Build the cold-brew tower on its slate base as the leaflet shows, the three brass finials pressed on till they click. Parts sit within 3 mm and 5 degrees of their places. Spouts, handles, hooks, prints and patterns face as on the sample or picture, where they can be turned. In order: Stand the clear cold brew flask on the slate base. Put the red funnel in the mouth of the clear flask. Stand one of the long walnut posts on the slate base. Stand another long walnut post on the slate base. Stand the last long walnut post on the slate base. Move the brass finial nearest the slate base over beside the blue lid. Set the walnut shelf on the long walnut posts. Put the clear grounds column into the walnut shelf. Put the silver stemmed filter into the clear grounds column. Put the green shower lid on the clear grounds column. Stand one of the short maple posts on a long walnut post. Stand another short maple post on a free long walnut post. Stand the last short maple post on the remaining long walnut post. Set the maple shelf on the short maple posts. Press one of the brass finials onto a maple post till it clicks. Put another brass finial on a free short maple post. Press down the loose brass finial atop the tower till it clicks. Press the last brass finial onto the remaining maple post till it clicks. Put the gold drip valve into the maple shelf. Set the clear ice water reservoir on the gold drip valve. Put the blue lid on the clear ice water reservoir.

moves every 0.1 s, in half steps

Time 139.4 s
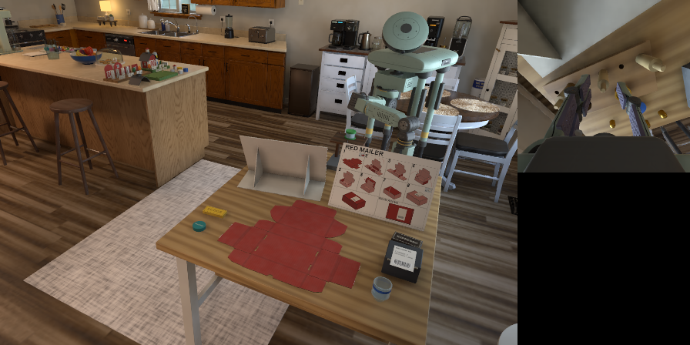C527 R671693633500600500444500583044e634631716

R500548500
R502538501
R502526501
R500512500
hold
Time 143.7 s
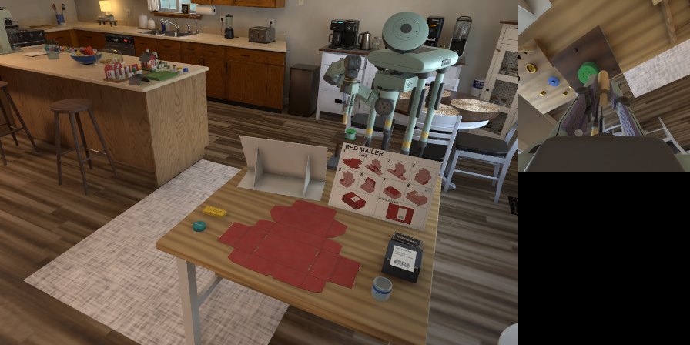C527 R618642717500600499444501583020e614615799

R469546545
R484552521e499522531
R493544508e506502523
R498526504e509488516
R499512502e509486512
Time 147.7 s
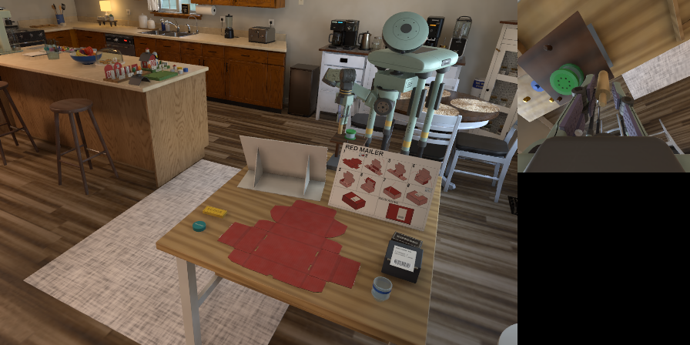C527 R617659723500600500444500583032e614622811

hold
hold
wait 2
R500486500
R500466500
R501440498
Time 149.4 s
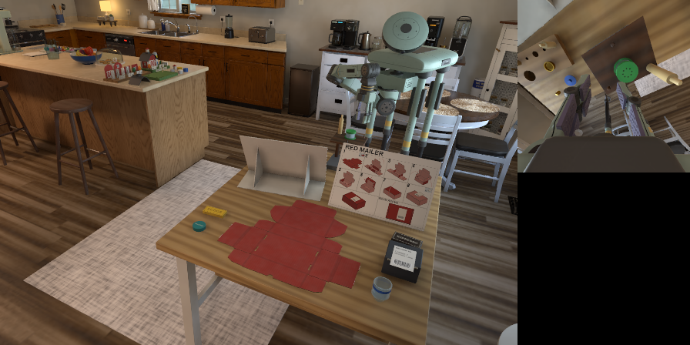C527 R639647693500600500444499583044e615610777

R561530417e500528400
R559532416
R562532415
R561530417
R562530415498500499500
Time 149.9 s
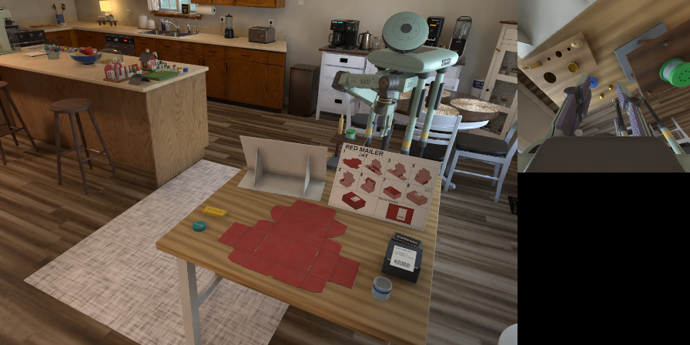C527 R655655670500600501444499583044e619614750

R561532417
R558532418
R559530416
R562530415
R562530415
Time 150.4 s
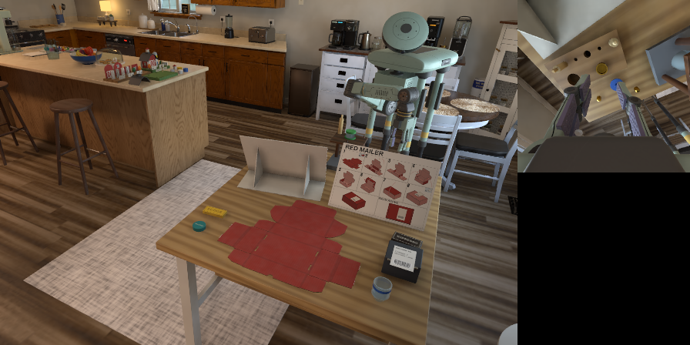C527 R672663647500600501445499583044e631618726

R559532416
R559534416
R558540418
R550550429
R538560443
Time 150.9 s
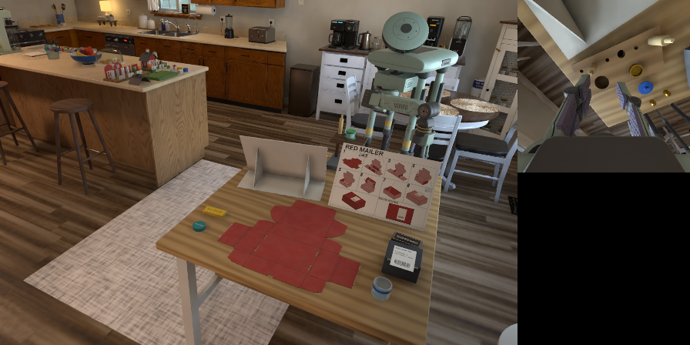C527 R688674625500600501445499583044e651625706

R521558466
R508548486
R500530496
R498514499
hold
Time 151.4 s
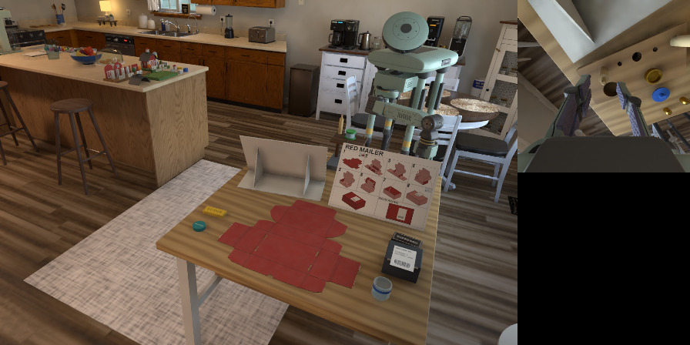C527 R691684621500600500444500583044e654631703

hold
hold
R500516500
R502536501
R500554500
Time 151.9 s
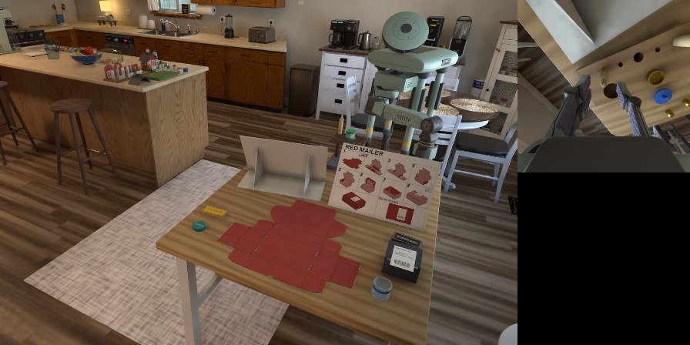C527 R691688621500600500445500583044e653633703

R500562500
R500554500
R500540500
R499522502
hold
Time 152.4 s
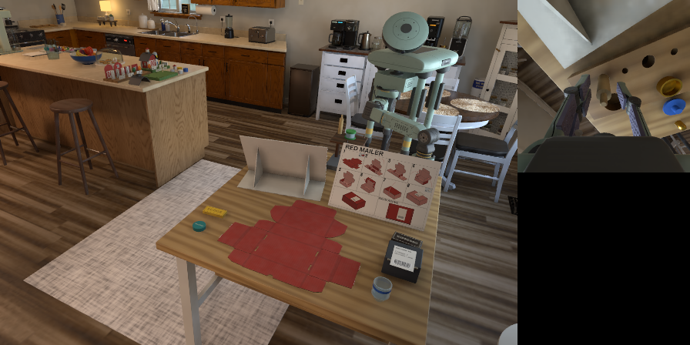C527 R691700621500600500444500583044e651639702

hold
R501498498500500500468
hold
hold
hold
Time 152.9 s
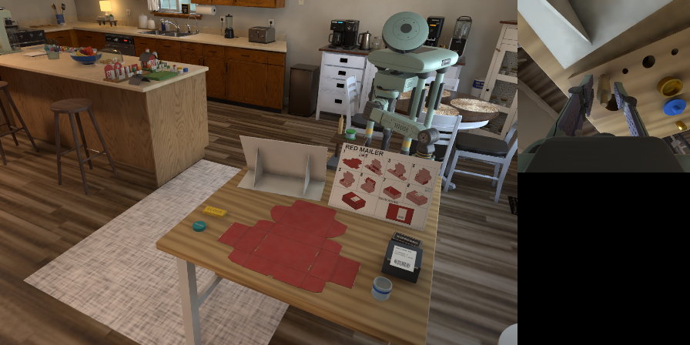C527 R691700621500600500445500583030e652639702

hold
hold
hold
hold
hold
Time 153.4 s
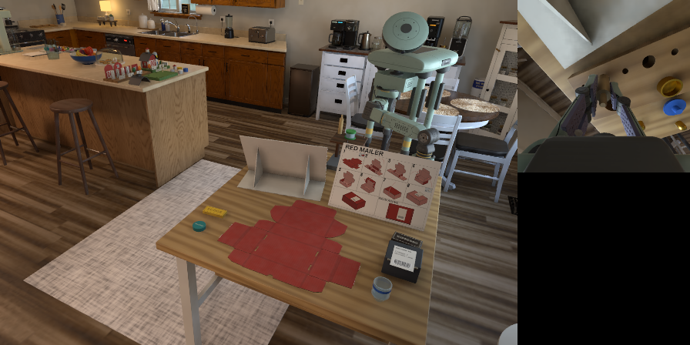C527 R691700621500600500444500583020e652639702

hold
R500484500
R499466502
R498446504
R495432509
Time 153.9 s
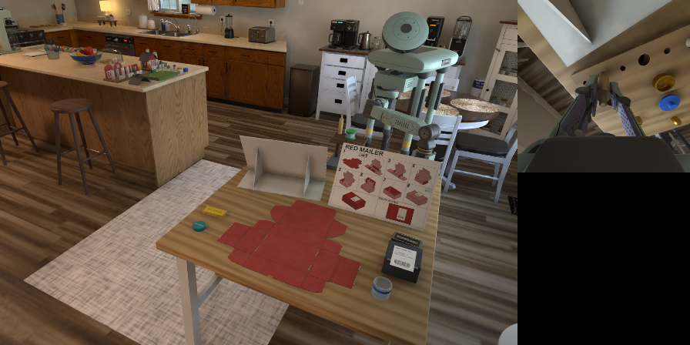C527 R691693621500600500445500583020e652635703

R485424528
R474424552
R462434570e440452556
R454446584e433454566
R452454590
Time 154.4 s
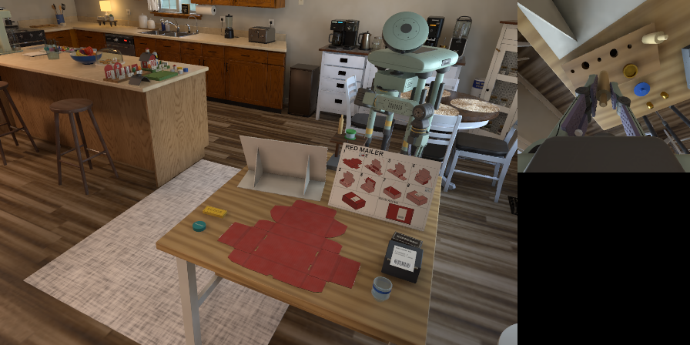C527 R683675636500600499445501583020e639623715

R452458590
R451458592
R450458593
R450458593
R452458590
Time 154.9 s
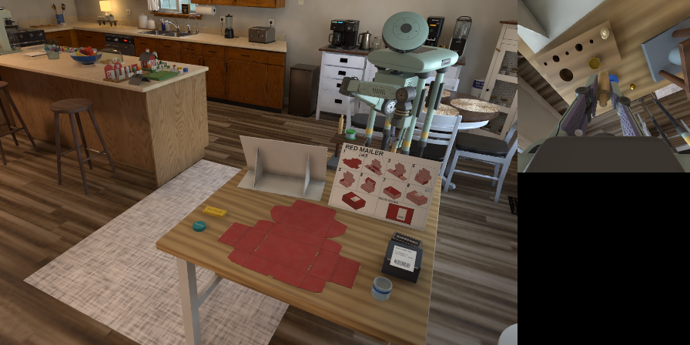C527 R670663661500600499444501583020e624616738

R451458592
R451458592
R450458593
R451458592
R452460590e484494593
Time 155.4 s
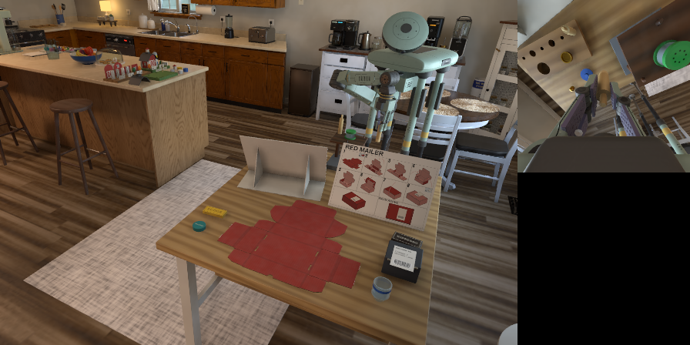C527 R657652686500600499445501583020e615613763

R452464590
R453478586
R460498574
R474522548
R488534523
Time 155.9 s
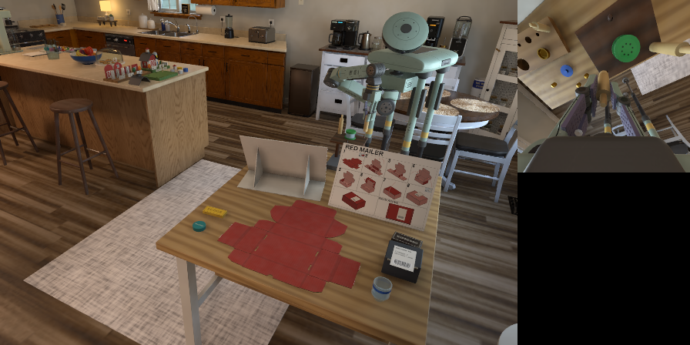C527 R646649706500600499445501583020e611617784

R496528507
R497514501
hold
R500502500
hold
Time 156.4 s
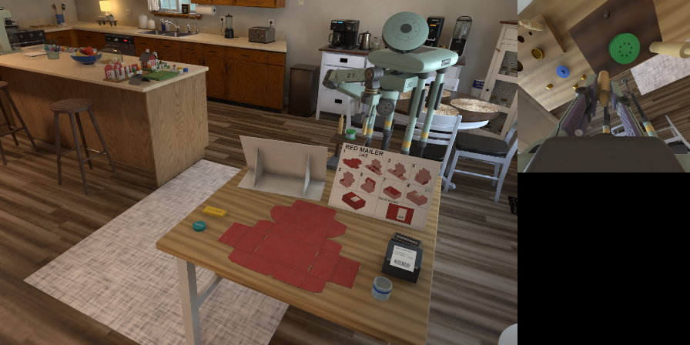C527 R646653707500600500444500583020e610619785

hold
hold
R502500501
R505502503
R507504504
R507506504
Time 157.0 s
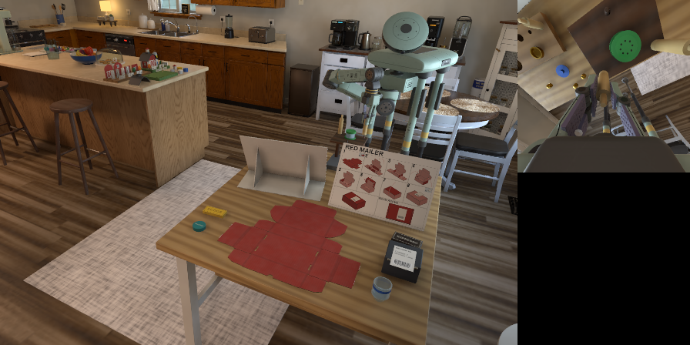C527 R647653707500600500445500583020e610619786

R505508503
R503508504
R503510504
R502510501
R501510498
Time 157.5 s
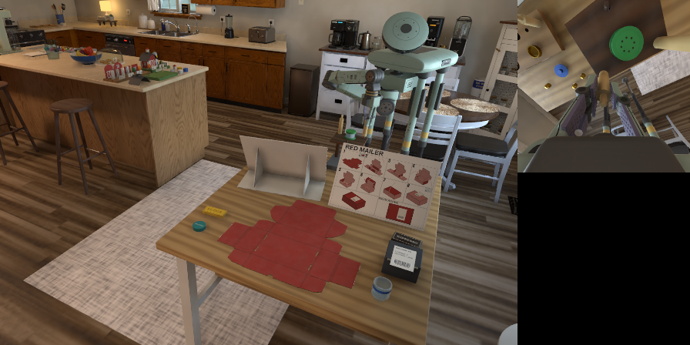C527 R648656708500600500445500583020e610620786

R500510500
R500510500
R500510500
R500514500
R499516502
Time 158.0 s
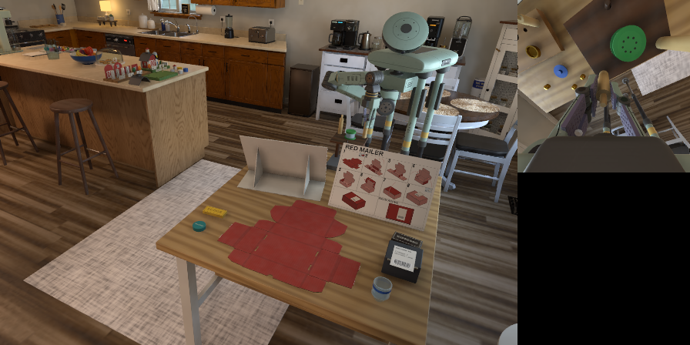C527 R648658708500600500444500583020e609621786

R499516502
R500516500
R500518500
R500500500500500500500
hold
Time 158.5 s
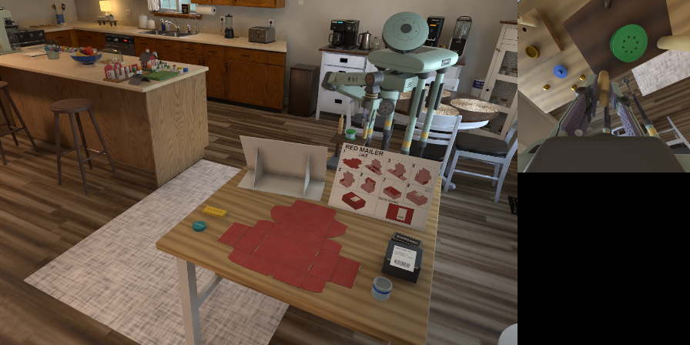C527 R648659708500600499444501583020e609622787

hold
hold
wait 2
R500500500502500501514
hold
hold
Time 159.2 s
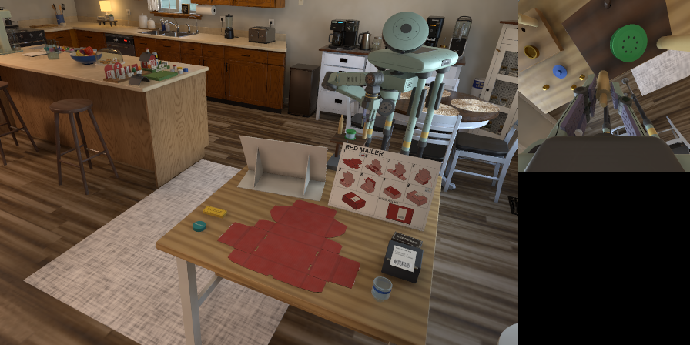C527 R648659708500600500444500583027e609622786

hold
hold
hold
R499484502
R499464502
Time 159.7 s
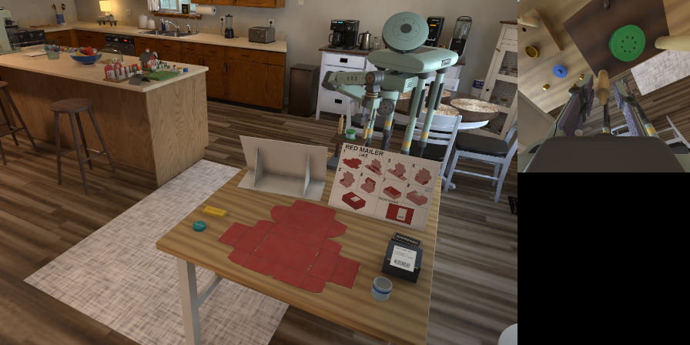C527 R647657708500600500445500583034e609621786

R500438500
R505422496501500498510
R519426485
R538442473500500500500
R561470454e527454442
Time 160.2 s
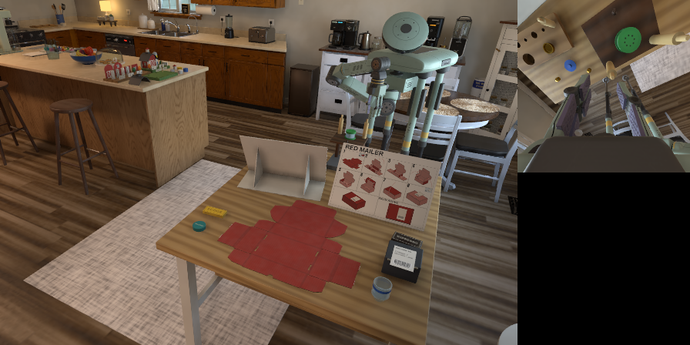C527 R653639704500600500445500583044e614612780

R579492438e527462424
R586508433e520490400
R588516434e518506394
R589518432e524516388
R588516434e533510397
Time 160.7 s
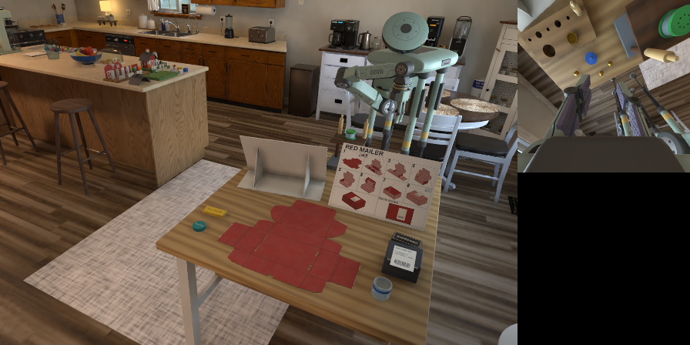C527 R677642686500600501445499583044e620608753

R581516439
R576516443e541504420
R555512457e530522432
R536508472e519520456
R517504486e508508481
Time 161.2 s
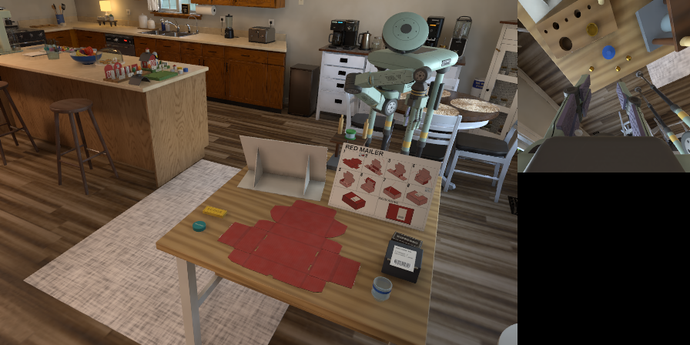C527 R692645674500600501445499583044e630611734

hold
hold
hold
hold
B503497500
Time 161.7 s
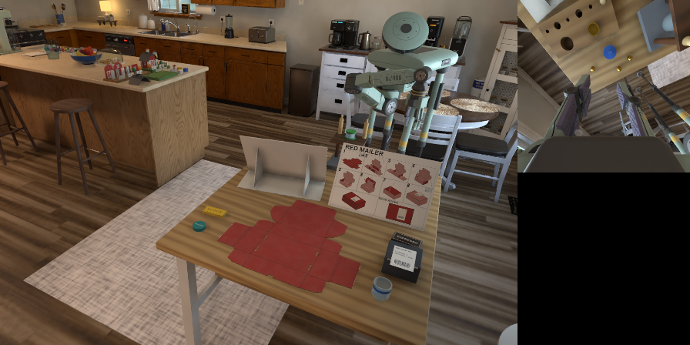C527 R692645674500600500445500583044e630611733

B508492500
B514485500
B519480500
B524475500
B529470499
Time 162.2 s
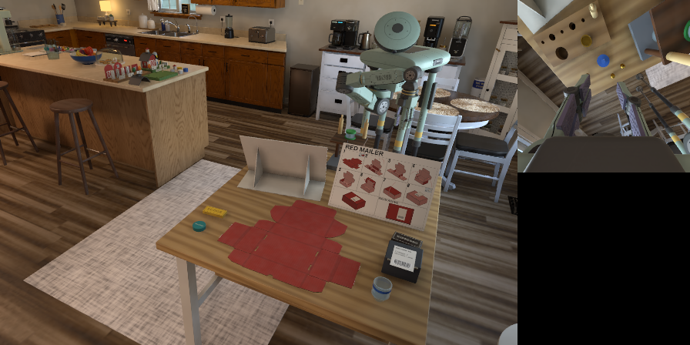C527 R678645675500600500445500583044e618611734

B532466499
B536463500
B538461500
B538460500
B539459500
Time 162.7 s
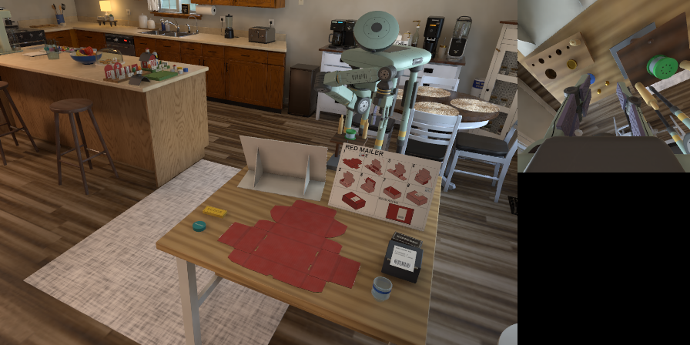C527 R649645677500600500445500583044e589611736

B539459499
B538460499
B536463500
B533465500
B530468500
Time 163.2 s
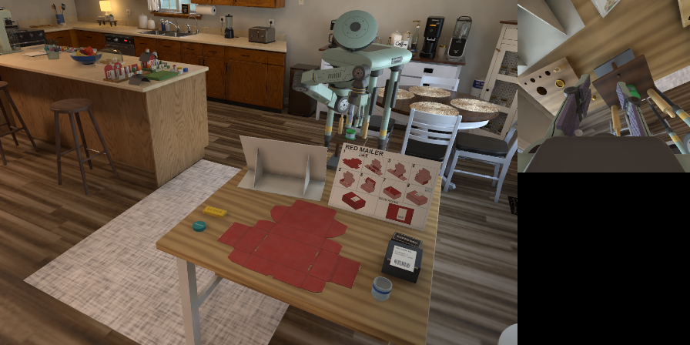C527 R620645680500600500445500583044e560611739

B526472500
B522478500
B517483500
B511489499
B505495499
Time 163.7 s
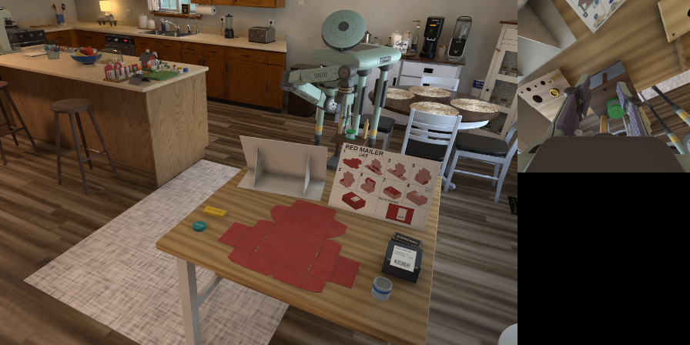C527 R606645681501600500445500584044e544611740

hold
hold
hold
hold
hold
R511506492
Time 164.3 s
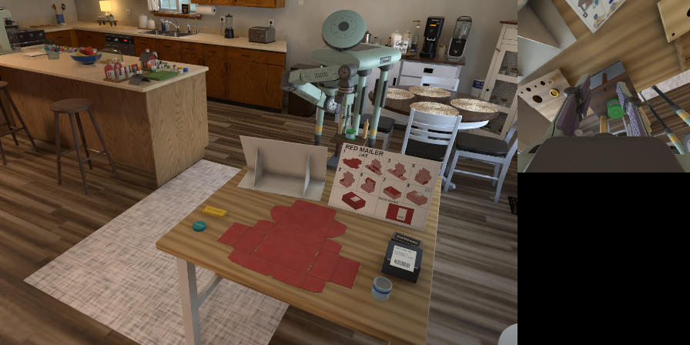C527 R606645681500600500445500584044e544611740

R523514483
R541524470
R556534460
R568542450
R572544446
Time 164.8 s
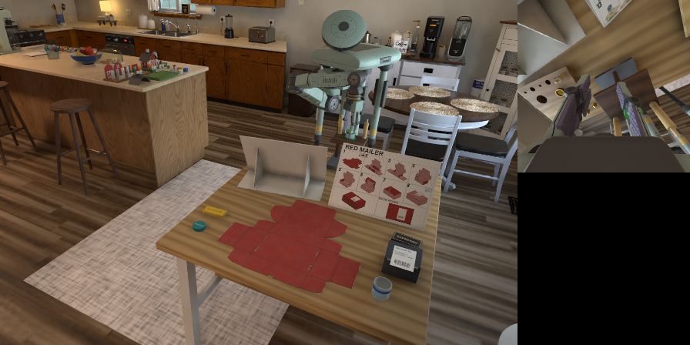C527 R618652672500600501445499584044e552613730

R576544443
R575544445
R575546445
R575546445
R572550446
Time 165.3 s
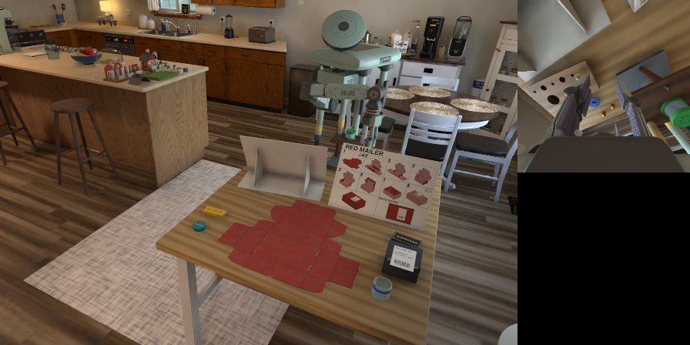C527 R638664657500600501445499584044e570618714

R569556448498498499500
R557562458
R542566468
R523556483
R508542493
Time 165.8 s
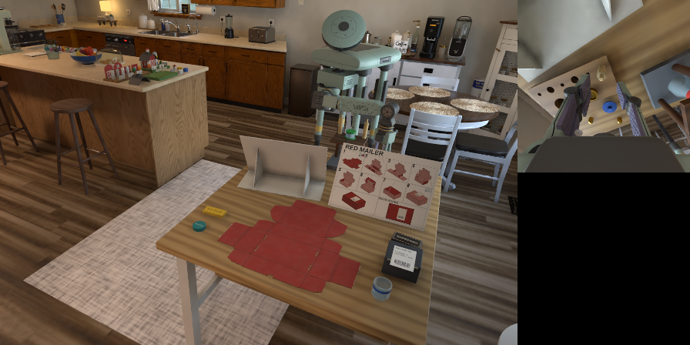C527 R652681646500600501444499583044e584627705

R501526498
R500512500
hold
hold
hold
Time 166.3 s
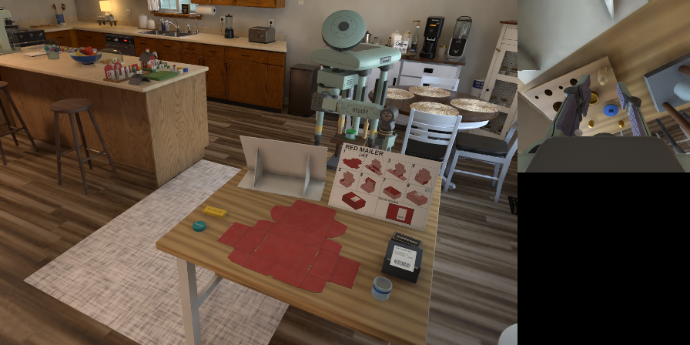C527 R652684646500600500444500583044e583629704

R503516499
R504534497
R504552497
R501560498
R500554500
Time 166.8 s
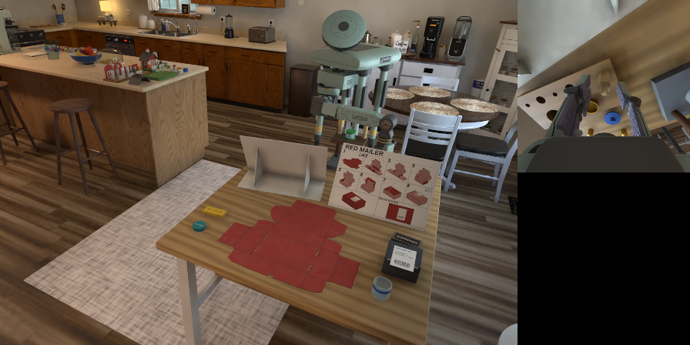C527 R653696646500600500444500583044e583634703

R497542501
R500522500
hold
R500500500
R500500500500500500468
